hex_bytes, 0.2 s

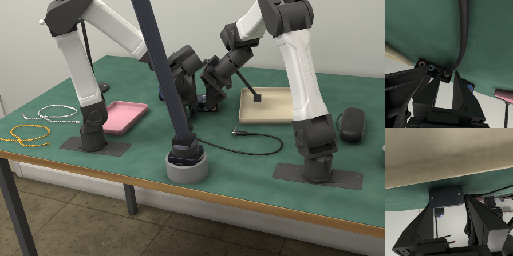R 6 608 1300, -74 67 9, -10 2 -99, 75. L -55 617 1256, 24 68 69, -97 20 14, 28. Camera 1415, -4 47 88, 100 8 0

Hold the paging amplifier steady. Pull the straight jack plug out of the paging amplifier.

7FB7F680180A7FB8000007FC7E081181C7F67F0A00
